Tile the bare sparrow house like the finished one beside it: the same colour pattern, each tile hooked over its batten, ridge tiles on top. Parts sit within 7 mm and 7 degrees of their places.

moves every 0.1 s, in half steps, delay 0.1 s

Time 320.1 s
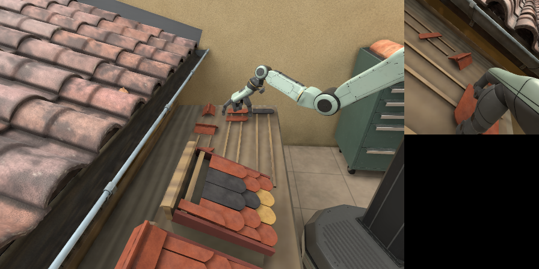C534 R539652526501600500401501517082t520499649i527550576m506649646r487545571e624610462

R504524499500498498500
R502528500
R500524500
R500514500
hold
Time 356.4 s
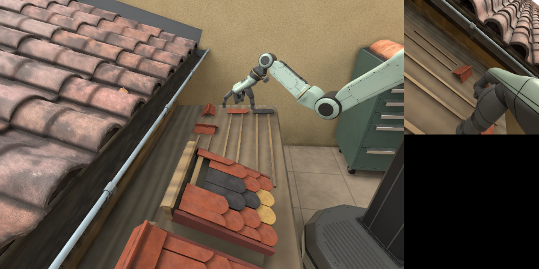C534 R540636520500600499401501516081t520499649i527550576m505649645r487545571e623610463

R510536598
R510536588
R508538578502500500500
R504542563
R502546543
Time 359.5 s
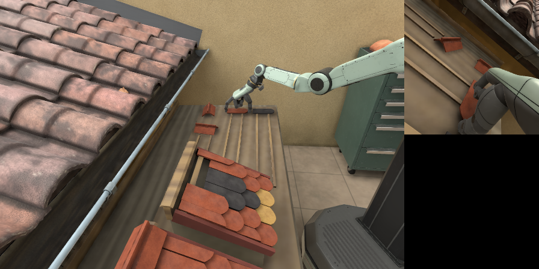C534 R544658549502600500401502516073t519506648i527550576m504645646r487545571e622594479

R500498500
R500492500
R500486500
R500476500
R500466500
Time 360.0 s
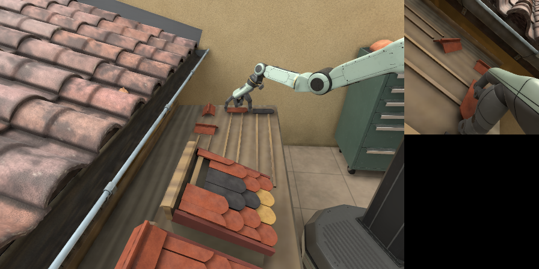C534 R544656549502600500401502516073t518506648i527550576m506645646r487545571e622594479

R500456500
R500454500
R500470500
hold
hold
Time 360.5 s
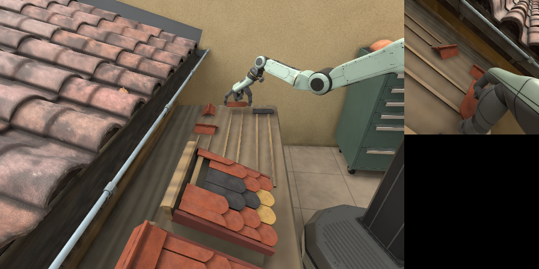C534 R543647549502600500401502516073t518506648i527550576m506645646r487545571e622594479

hold
R498476484
R496452466500500502500
R491448445
R489458427500500502500
R486462415501500504500
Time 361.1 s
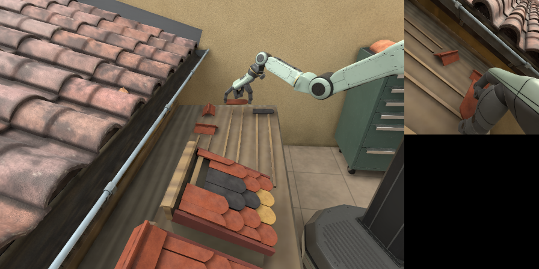C534 R542640542501600500401501516073t518506648i527550576m506645646r487545571e622599474

R486464405499500506500
R485466399499500506500
R484468397499500506500
R484470397499500506500
R482472397499500506500
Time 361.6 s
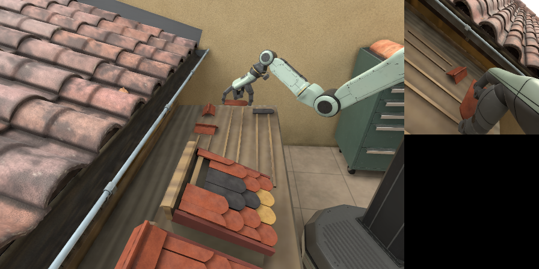C534 R538630517495600502401495516073t518506648i527550576m506645646r487545571e624612459

R482472395499500506500
R484474395499500506500
R484474397499500506500
R484474397500498508500
R484476397500498508500
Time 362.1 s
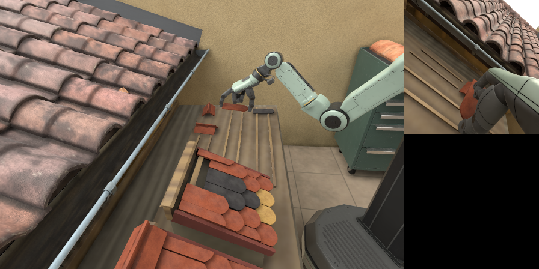C534 R532621486488599503402488517073t518506648i527550576m506645646r487545571e624621442

R482478395499500506500
R482478395501500506500
R482476397502500508500
R484478397500500508500
R482478397500500508500
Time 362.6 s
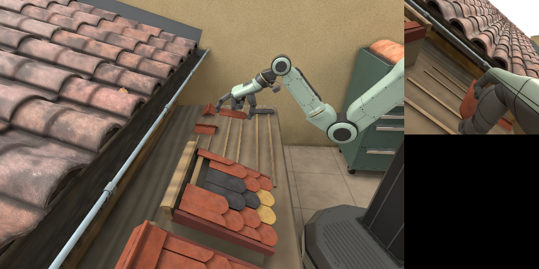C534 R527615457481598505403480517073t518506648i527550576m506645646r487545571e624625428

R482480397499500506500
R482480395501498506500
R482480395501498506500
R482482397499500506500
R482482397499500506500
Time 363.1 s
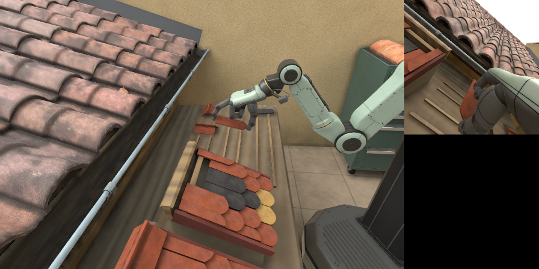C534 R521610429475597506405474516073t518506648i527550576m506645646r487545571e622626416

R480484398501498506500
R480484396501498506500
R480486396499500504500
R480488396499500504500
R478490396501500504500
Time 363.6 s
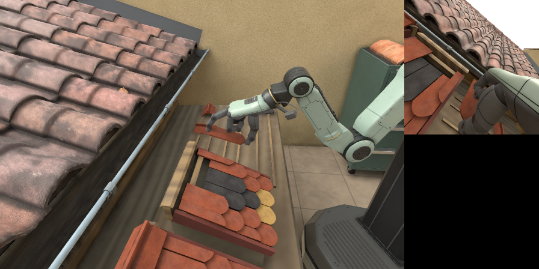C534 R515606401470595506406470516073t518506648i527550576m506645646r487545571e618624402

R476496397501500504500
R473504402
R474516422499498502500
R477528454
R485526481500500502500
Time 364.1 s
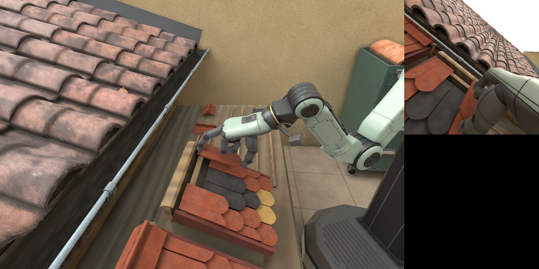C534 R507607376468595507407468516073t518506648i527550576m506645646r487545571e615620392

R495512497
R500502502
hold
hold
R499504502500500502500
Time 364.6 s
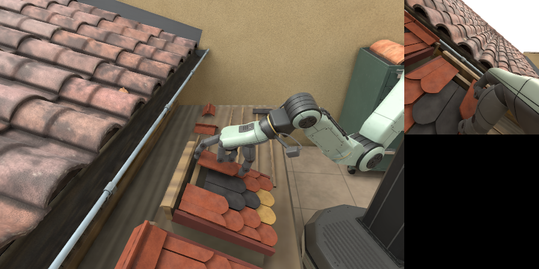C534 R506610375468594507407467516073t518506648i527550576m506645646r487545571e616621391

R496514507501500504500
R496520507
R495516505
R497510503500500502500
hold
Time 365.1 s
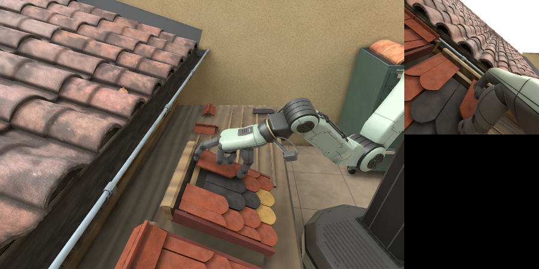C534 R505613376466594507407466516073t518506648i527550576m506645646r487545571e618622393

hold
R500500500t501498500m500501500
R500500500t503494500m500503499
Rm500504498
Rt503495500
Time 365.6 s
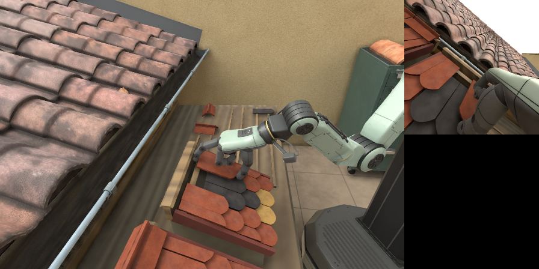C534 R505614376466594508408465516077t520502648i527550576m506647645r487545571e619623393

Rt500495500m500501500
Rt498498500m500499501
hold
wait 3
R502498501501502506500m499501500
R505496505503500512500
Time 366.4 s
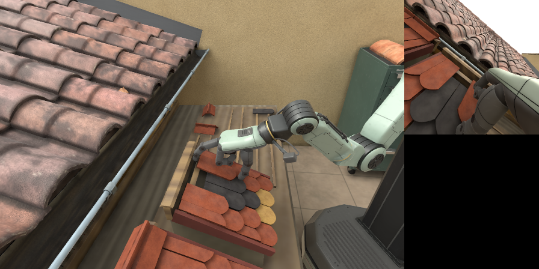C534 R505614376465594508408465516082t519498648i527550576m506648645r487545571e619623393

R505494505502500516500
R505494505502500518500
R502494501504500516500
R500494500503500514500
R498492500503500514500
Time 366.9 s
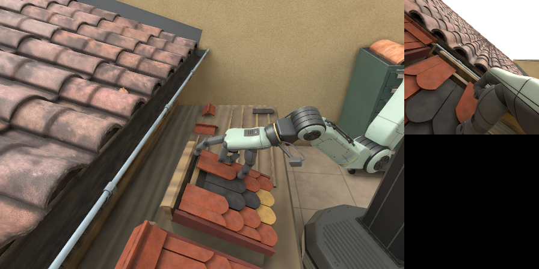C534 R505612377452587511414451515083t519498648i527550576m505649645r487545571e626627394

R498494500503500514500
R498492500501500514500t500501501
R498494500501500514500t500503501
R499494502504500516500t500504502
R497494503503500514500t500506502
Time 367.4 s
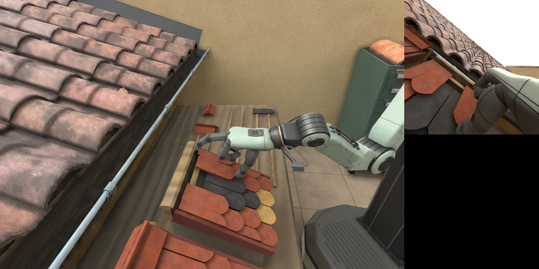C534 R504610377442581512420441514084t519497648i527550576m505649645r487545571e630629395

R496498501502500510500t500507501
R498502500501500504500
Rt500502499
Rt500498498
R500500502t501494498
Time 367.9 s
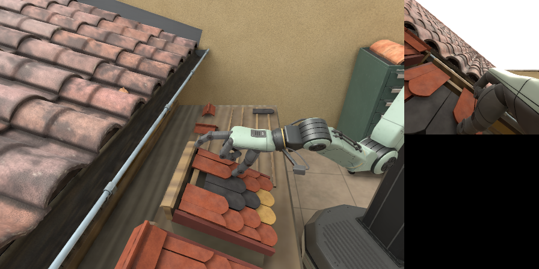C534 R504609378437577513424436513078t519502649i527550576m505649645r487545571e632630396

R517488510500500498500t501492498
R536478524t500495499
R549480554499500494500t500500501
R553494580498500490500t499503501
R550506593500500490500
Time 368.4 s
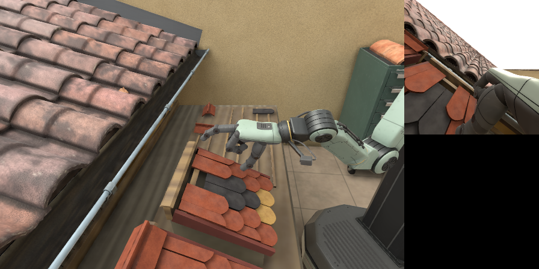C534 R511606384439578513423438513085t520495647i527550576m505649645r487545571e635631398

R545512596499500488500
R543514597497500486500
R543516597497500486500
R543518599498500484500
R541518597498500484500
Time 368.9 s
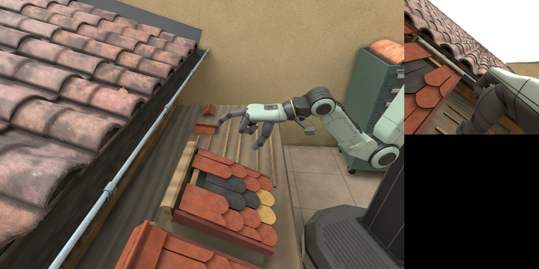C534 R525609409448585510417447514082t519498648i527550576m505649645r487545571e644635408

R539518598498500484500
R539520598498500482500
R539520598498500482500
R539520598498502484500
R537522598498502484500
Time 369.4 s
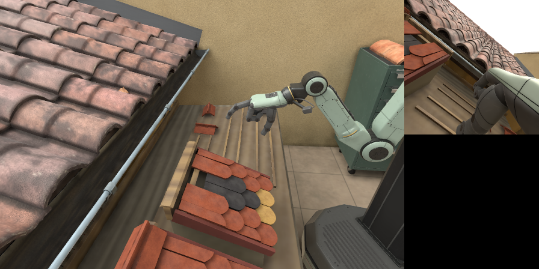C534 R537615436461592508409460514082t519498648i527550576m505649645r487545571e646635416

R537522598498500484500
R537522598498500484500
R537522598498500484500
R537524596498500484500
R537524598498500484500
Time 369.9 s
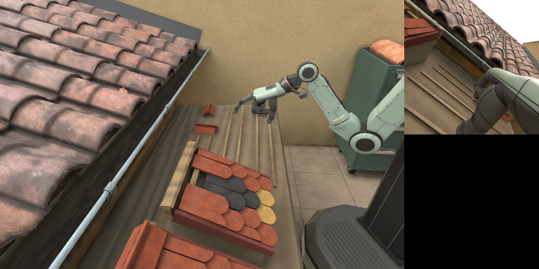C534 R550622465476597505404476515082t519498648i527550576m505649645r487545571e644633429

R537526598499500486500
R537526596499500486500
R537526596497502488500
R537526596497502488500
R537526596499500488500
